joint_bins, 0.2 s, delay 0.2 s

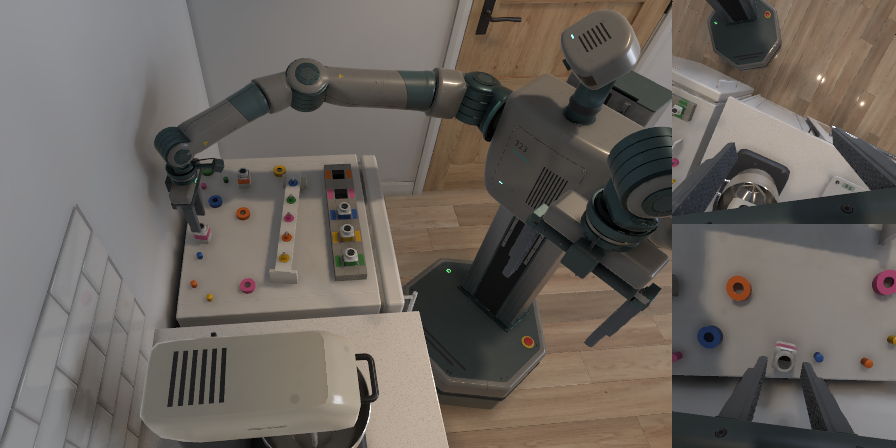R joints 100 40 -117 42 -69 81 -141, 754 -531 936, 0 1 -100, 65 76 1, 45. L joints 146 32 -114 81 -46 106 -135, 537 234 1351, 0 0 -100, 0 100 0, 128. Torso joints 674. Base. Camera 993 278 1940, -41 -45 -79, -77 64 3

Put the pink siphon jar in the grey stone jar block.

125 128 128 128 128 125 130 90 128 128 128 128 128 128 128 255 128 128 128 128
